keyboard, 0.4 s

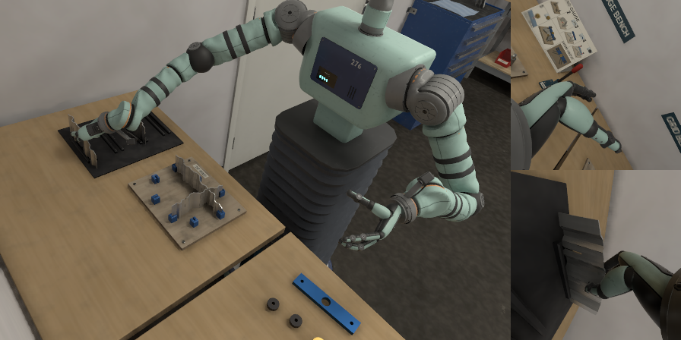R -421 796 918, -51 64 57, -74 1 -67, 0, tips 12 32 105, 17 42 103, 1 43 102. L 278 531 468, -99 -8 12, 15 -39 91, 81, tips 13 10 103, 18 -89 104, 3 -89 105. Base. Camera 854, 11 68 73, 99 -17 0

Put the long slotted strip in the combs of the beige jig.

R> r27
